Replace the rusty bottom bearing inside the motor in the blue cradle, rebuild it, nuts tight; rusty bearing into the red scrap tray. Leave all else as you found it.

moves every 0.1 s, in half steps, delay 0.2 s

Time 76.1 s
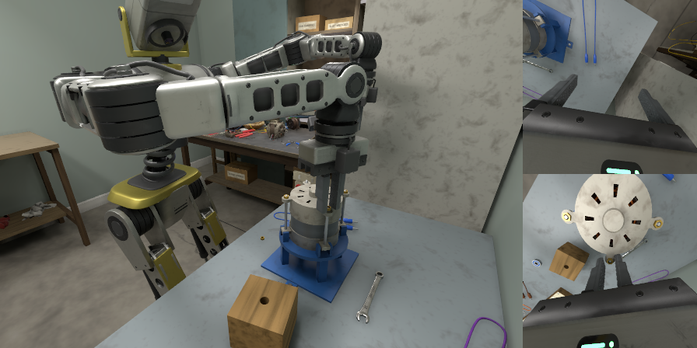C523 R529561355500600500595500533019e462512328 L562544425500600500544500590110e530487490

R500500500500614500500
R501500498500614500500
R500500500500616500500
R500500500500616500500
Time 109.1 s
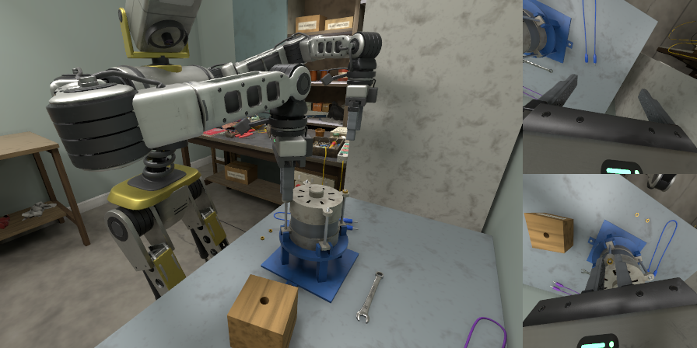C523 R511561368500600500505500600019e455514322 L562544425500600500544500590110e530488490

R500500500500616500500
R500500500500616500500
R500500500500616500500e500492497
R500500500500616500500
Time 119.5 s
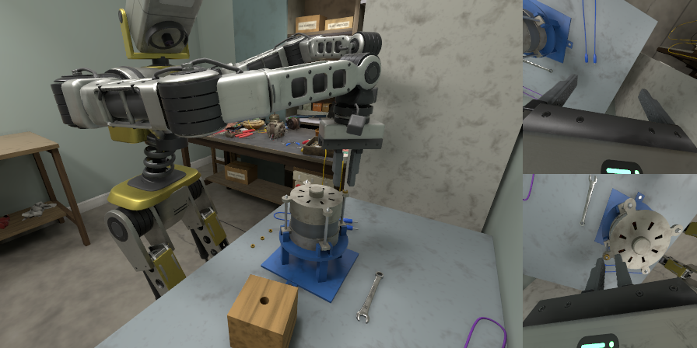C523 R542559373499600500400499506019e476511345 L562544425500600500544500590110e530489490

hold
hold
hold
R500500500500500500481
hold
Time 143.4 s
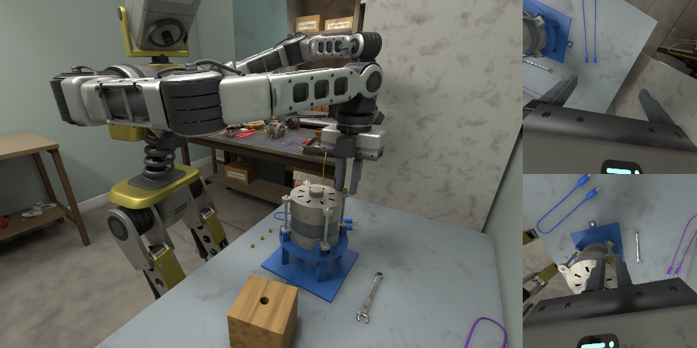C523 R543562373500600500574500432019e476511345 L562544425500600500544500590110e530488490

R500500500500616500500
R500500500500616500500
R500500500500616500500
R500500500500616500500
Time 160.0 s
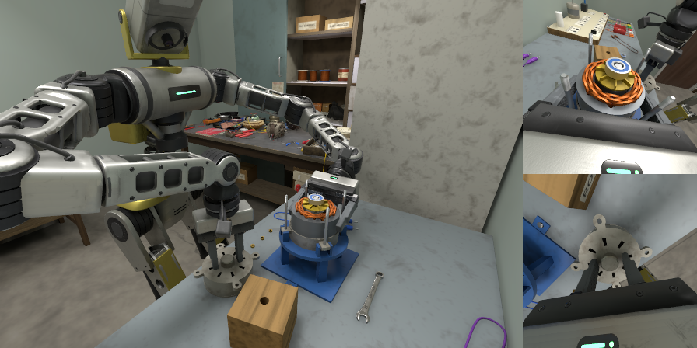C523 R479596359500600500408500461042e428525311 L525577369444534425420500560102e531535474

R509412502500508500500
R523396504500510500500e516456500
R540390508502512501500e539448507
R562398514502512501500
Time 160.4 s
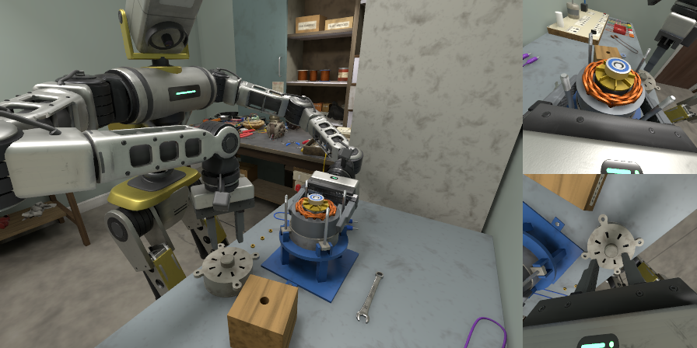C523 R480584359500600500407500464042e428521310 L525577369444534425420500560102e531535474

R581412519500512500500
R598432523500512500500
R610450525500512500500
R616462528500512500500
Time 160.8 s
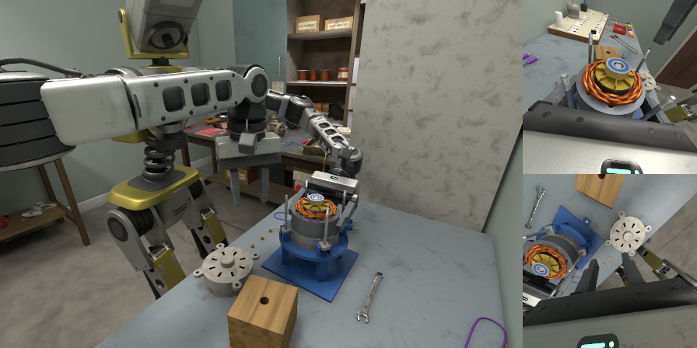C523 R495559363500600500404500474042e439511314 L525577369444534425420500560102e531535474

R613474525500512500500
R595498521498510499500
R571522513498508499500
R540534505500506497500
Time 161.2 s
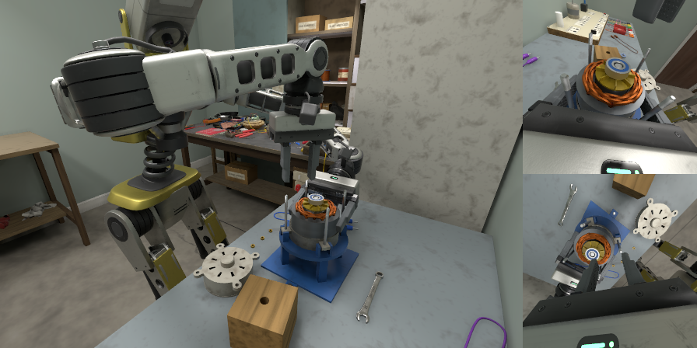C523 R519552369499600500402499482042e459506326 L525577369444534425420500560102e531535474

R516534500
R503522500
hold
hold
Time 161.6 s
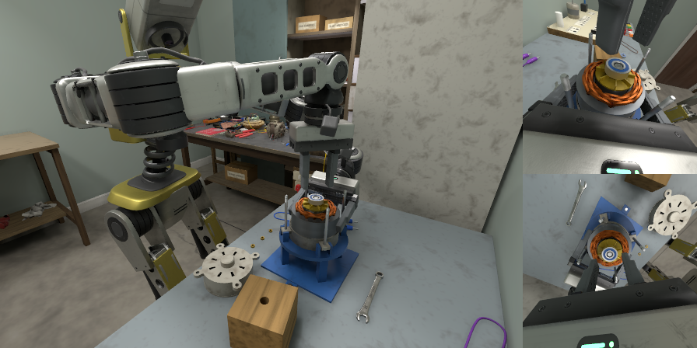C523 R527558371500600500401500486042e466508332 L525577369444534425420500560102e531535474

hold
R501516498
R501530498
R500536497
R501534498
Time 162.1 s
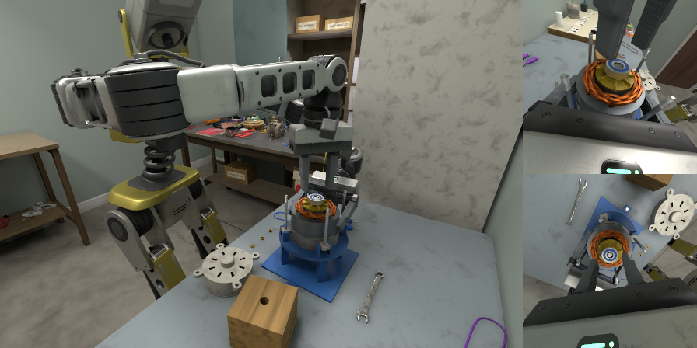C523 R527559371501600500401500486042e466509332 L525577369444534425420500560102e531535474

R500520500
R500506500
hold
R501500498500500500460
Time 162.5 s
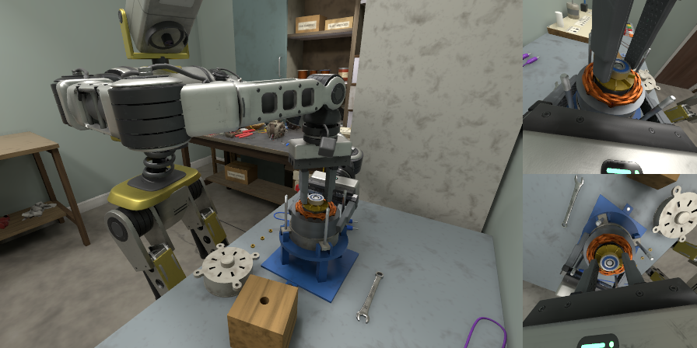C523 R526566371500600500401500486042e466512331 L525577369444534425420500560102e531535474

R501500498500500500460
R501500498500500500469
hold
hold
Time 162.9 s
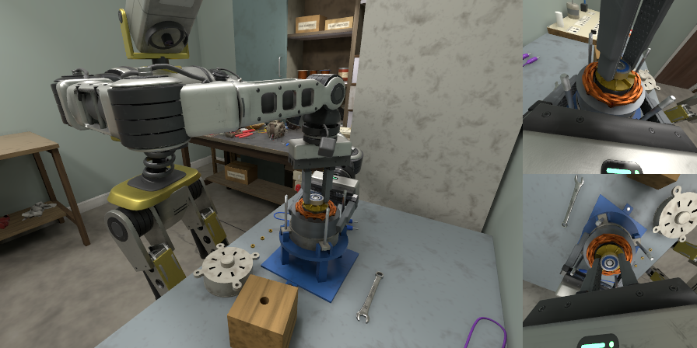C523 R526566371500600500401500486030e466512331 L525577369444534425420500560102e531535474

hold
R500494500
R500486500
R500474500
R503464500
R503454500
R502442501
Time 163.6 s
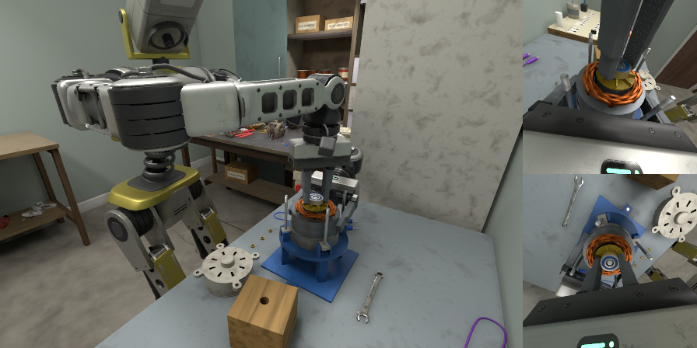C523 R526565370500600500401500486030e466512331 L525577369443534425420500560102e531535474

R497466500
R500506500
hold
R500508500
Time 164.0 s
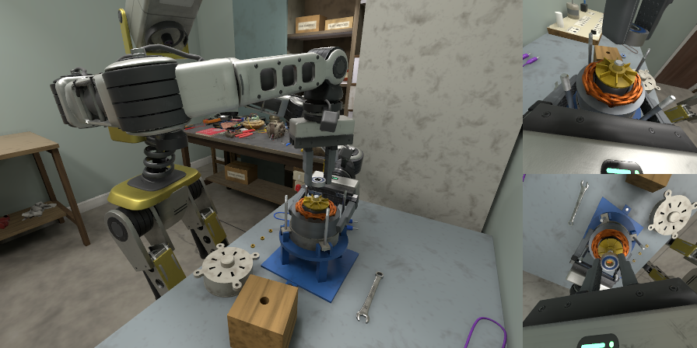C523 R527555371501600500401501486030e466507332 L525577369443534425420500560102e531535473

R500500500
R500488500
R498470499
R497440497
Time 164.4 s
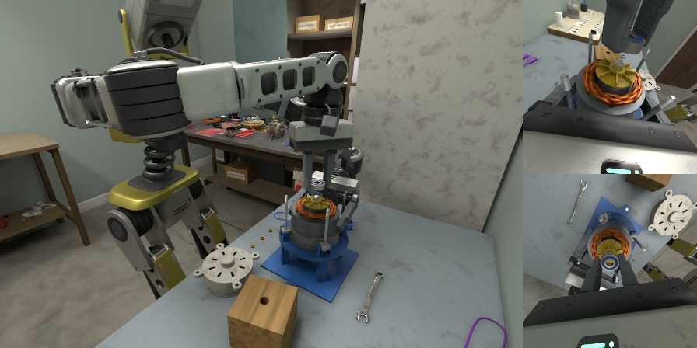C523 R527557371500600500401500486030e466508332 L525577369443534425420500560102e531535473

R492414494
R482396487
R467394477e469428490
R446414462e447428473
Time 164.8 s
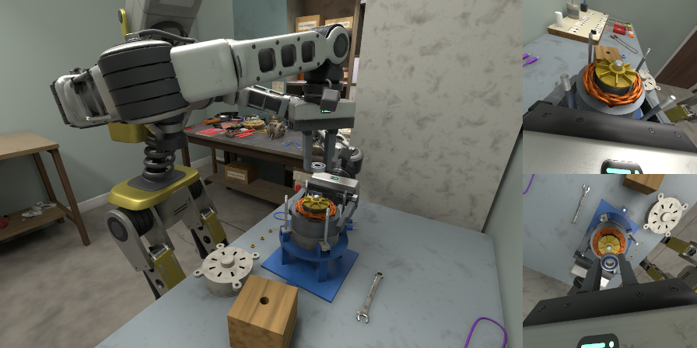C523 R526545370501600500401501486030e465502332 L525577369443534425420500560102e531535473

R425444449e425452455
R410482439e410484442
R402510433
R400526433
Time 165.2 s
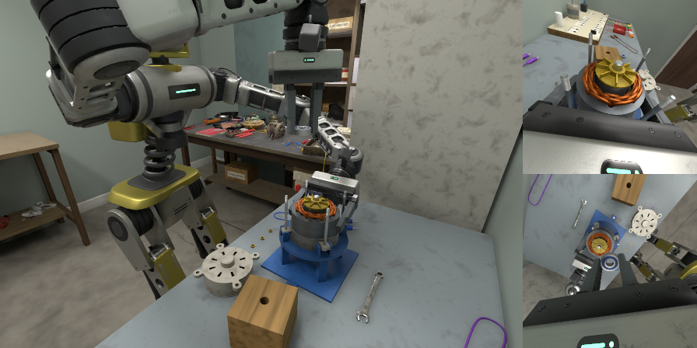C523 R514526362501600500401501486030e454489326 L525577369443534425420500560102e531535473

R401534434
R410552439
R422574447
R440594459
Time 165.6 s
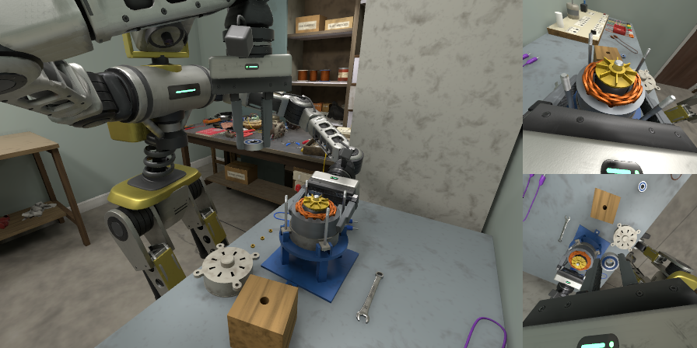C523 R493530348501600500401501486030e431494314 L525577369443534425420500560102e531535473

R455608470
R468618478
R477622483
R485622487
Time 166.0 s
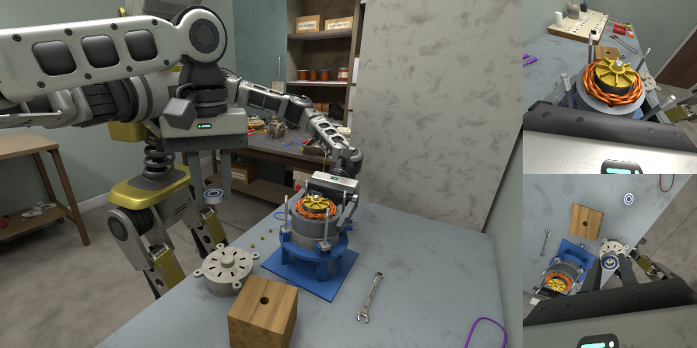C523 R479550339500600500401500486030e414505309 L525577369443534425420500560102e531535473

R489622491
R491622495
R494618495
R497604497e517526501
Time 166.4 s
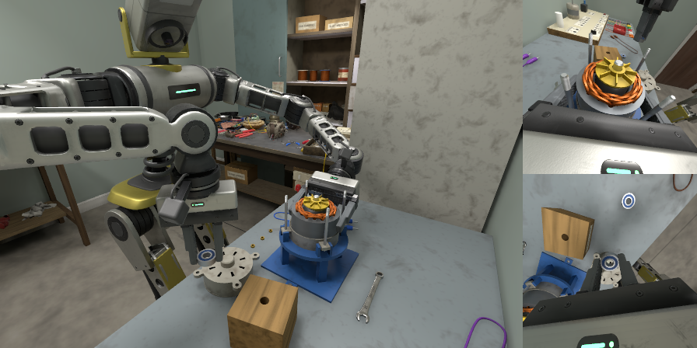C523 R475577336500600500401500486030e408514308 L525577369443534425420500560102e531535473

R498586499e521522503
R501562498e519518503
R500542500
R500524500
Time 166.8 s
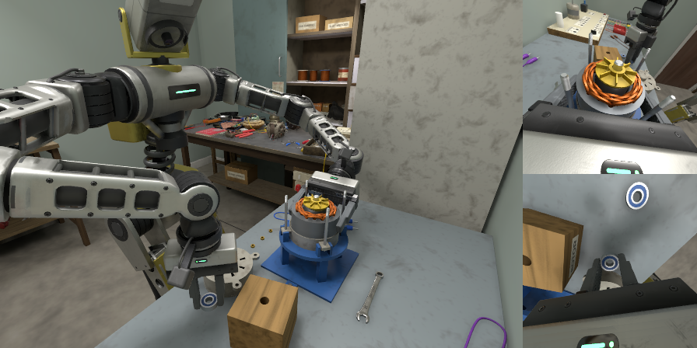C523 R474600335500600500401500485030e411520308 L525577369443534425420500560102e531535473

R500512500
R500506500
hold
hold
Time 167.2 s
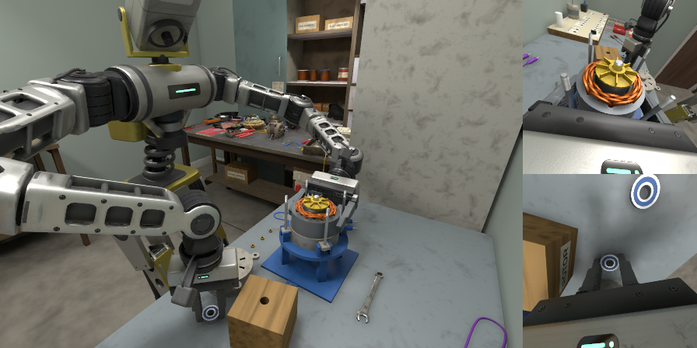C523 R474606335500600500401500486030e413522309 L525577369443534425420500560102e531535473

R500504500
R500502500500500500512
hold
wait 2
R500498500
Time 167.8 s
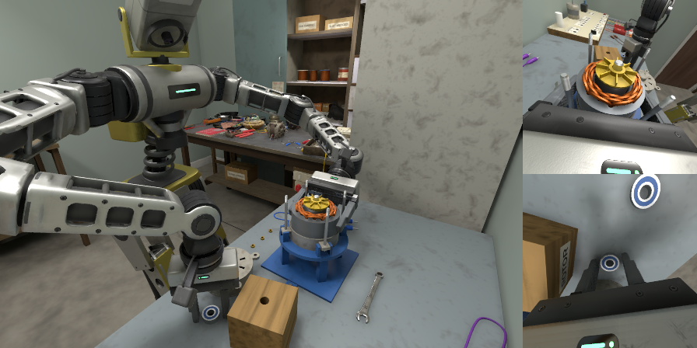C523 R474606335500600500401500485042e413522309 L525577369443534425420500560102e531535473

R500486500
R501468498500500500497
R501438498
R503410500
R503392503
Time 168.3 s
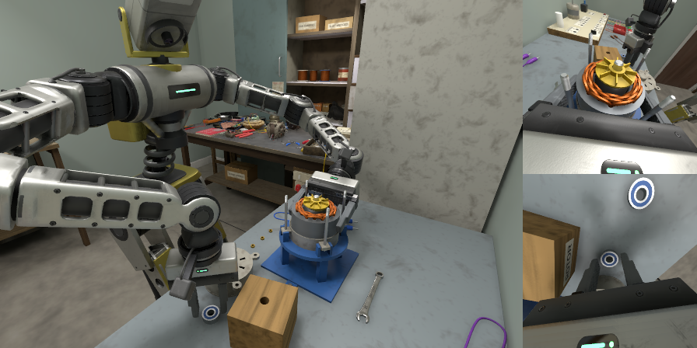C523 R473601335500600500401500485039e412521309 L525577369443534425420500560102e531535473

R506380505502500501495
R510376506
R515376507500500500497e513460500 Le500504500
R521378513
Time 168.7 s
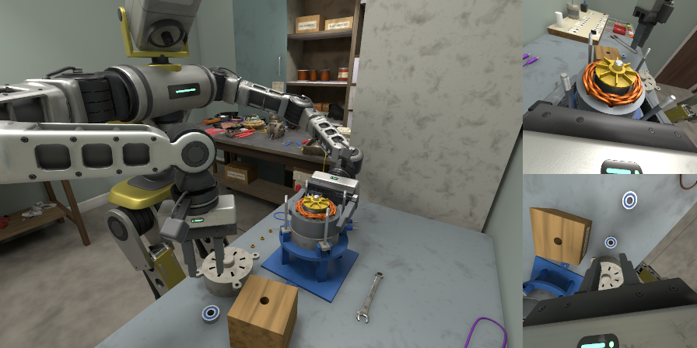C523 R474576336500600500401500486034e408515308 L525577369443534425420500560102e531535473

R528382519502500501497
R545396528
R560416538
R576458549
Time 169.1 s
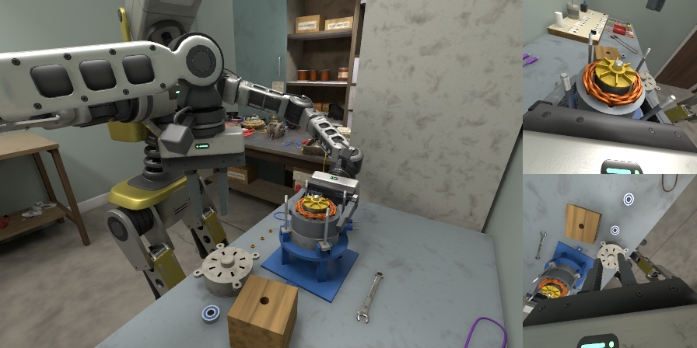C523 R478553339501600500401501486028e413507308 L525577369443534425420500560102e531535473

R588496557e600476528
R596524563
R600532564498500499497
R602538566
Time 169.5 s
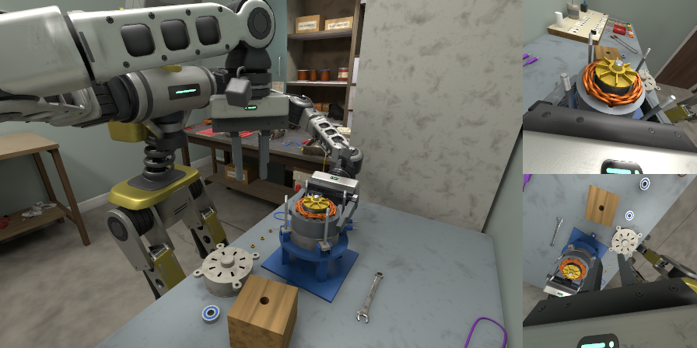C523 R497543351500600500401500486028e433500313 L525577369443534425420500560102e531535473

R600542564
R591548559
R575550548
R548544527
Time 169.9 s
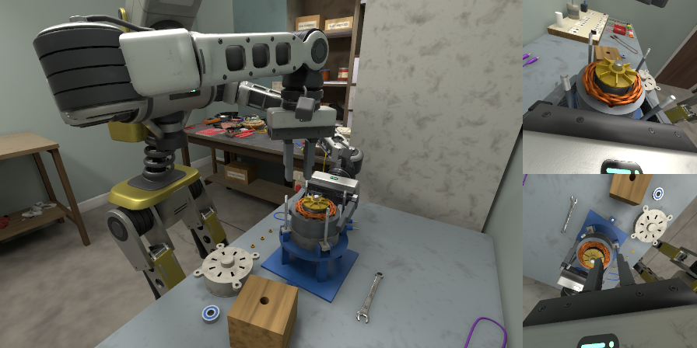C523 R518551365499600500401499486025e456501324 L525577369443534425420500560102e531535473

R522536511
R507520501
R501508498
hold
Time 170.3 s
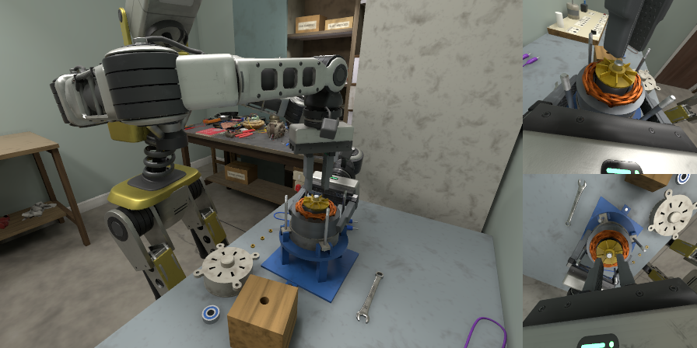C523 R527559371500600500401500486025e466505332 L525577369443534425420500560102e531535473

hold
R501512498
R500522500
R500526500
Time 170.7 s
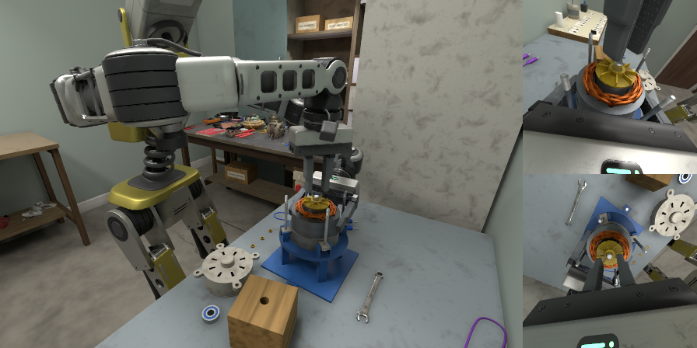C523 R527560371500600500401500486025e466505332 L525577369443534425420500560102e531535473

R500524500
R501516498
hold
hold
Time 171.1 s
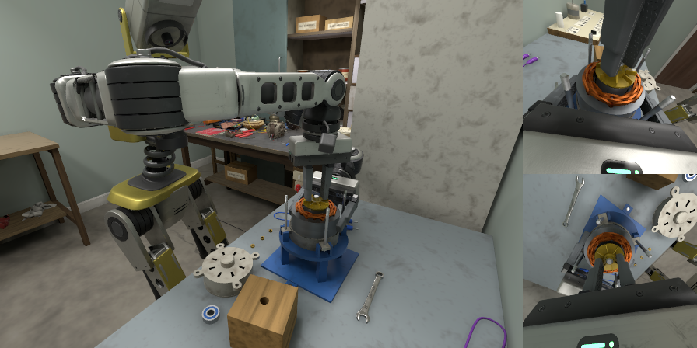C523 R527564371500600500401500486025e466508332 L525577369443534425420500560102e531535473

R500502500500500500475
hold
hold
hold
hold
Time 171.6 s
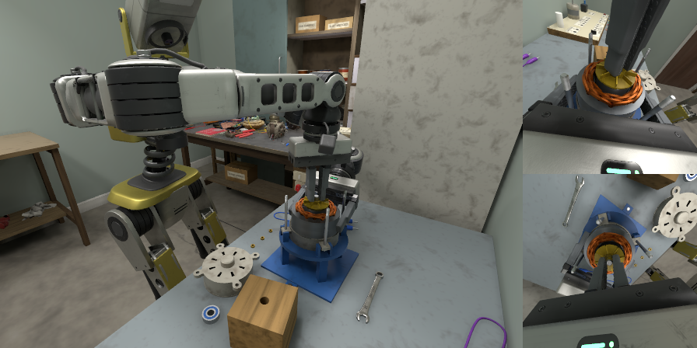C523 R527565371500600500401500486011e466508332 L525577369443534425420500560102e531535473

hold
R501496498
R501492498
R501484498
R501474498
R500456500
R502438501
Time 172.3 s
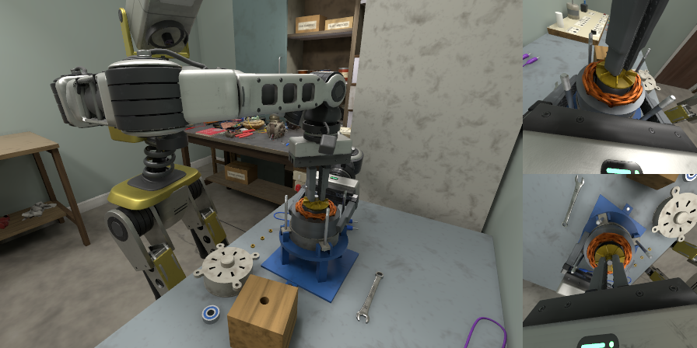C523 R527565370500600500401500485011e466508332 L525577369443534425420500560102e531535473

R502408501
R502394501
R500392500
R500396500
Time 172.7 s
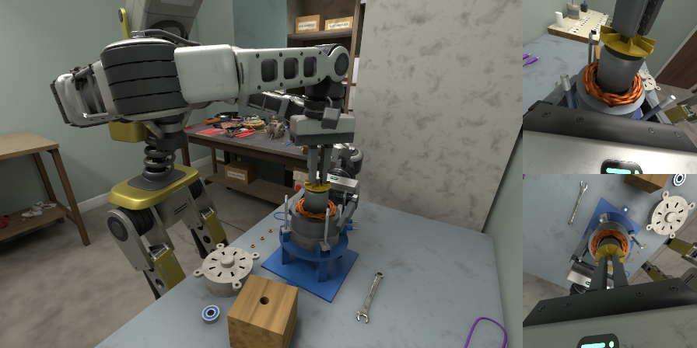C523 R527552370500600500401500486011e465503332 L525577368443534425420500560102e531535474

R500410500
R500422500
R500438500
R500458500
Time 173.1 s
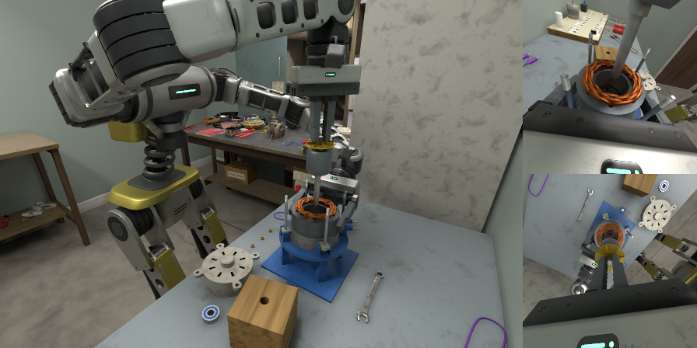C523 R527531371500600500401500486011e465493335 L525577369443534425420500560102e531535473

R501480498
R501492498
hold
hold
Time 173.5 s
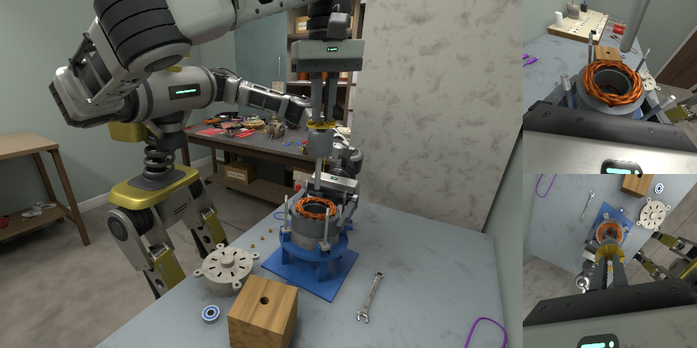C523 R527523370500600500401500486011e465489338 L525577369443534425420500560102e531535473

R497488495500502500500e494492498
R490480484500504500500e485482493
R474478460500508500500e464476474
R458484438500510500500e448486456
R447494421500512500500e437502444
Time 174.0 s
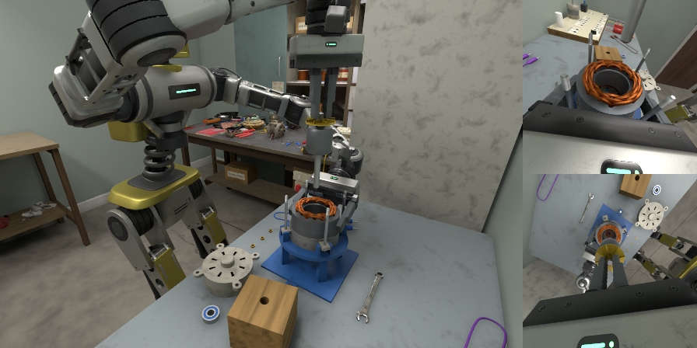C523 R525521368500600500401500488011e464487337 L525577369443534425420500560102e531535473

R443502412500512500500e432512442
R443506409502514501500e426514445
R443510412500514503500e428518452
R444524418499512502500e430524456
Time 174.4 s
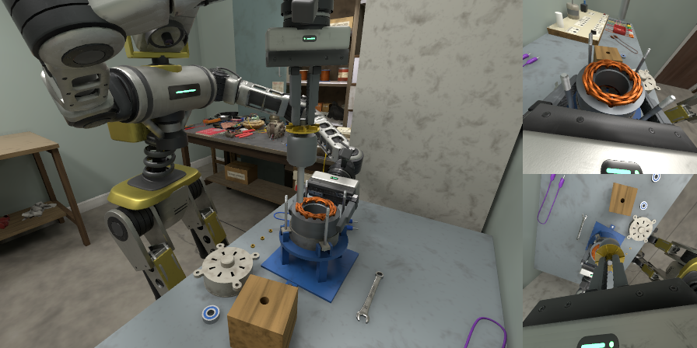C523 R515521353501600500400501495011e451487325 L525577369443534425420500560102e531535473

R449540425499512502500e433530461
R463556442500512500500e447532470
R477564465500512500500e463532479
R490552484e481524489
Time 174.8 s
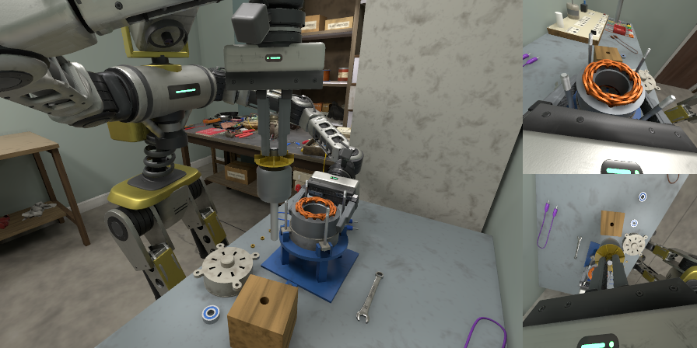C523 R502529333500600500400500507011e436492316 L525577369443534425420500560102e531535473

R498532496500504500500e491514495
R502512501e498504499
R500500500
hold
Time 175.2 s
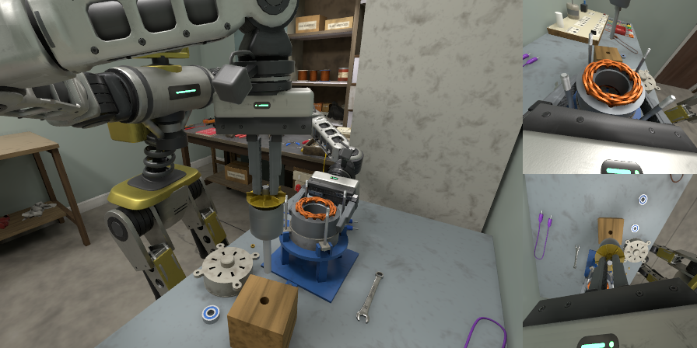C523 R500539330500600500401500512011e431498312 L525577369443534425420500560102e531535473

hold
R497508495 L500498500
R495520488 L499486502
R493534486 L500470500
R494540492 L500454500
